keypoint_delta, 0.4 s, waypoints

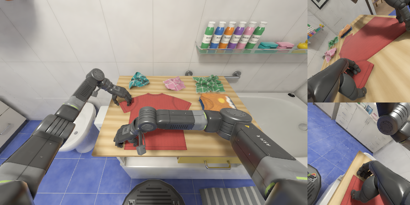R -124 538 216, 1 100 0, -100 1 0, 49, tips 15 15 124, 21 78 126, 4 79 125, -12 79 122, -28 81 109. L -196 538 478, 1 100 0, -100 1 0, 49, tips 15 -15 124, 21 -79 125, 4 -79 125, -12 -79 122, -28 -81 109. Base. Head 0 45. Camera 1373, 0 74 67, 100 0 0

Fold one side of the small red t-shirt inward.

R505503500487500500513500500t500507500i500491500m500492500r500492500l500491500 L504503500511500499486501499t500493500i500507500m500508500r500508500l500509500 B500500500
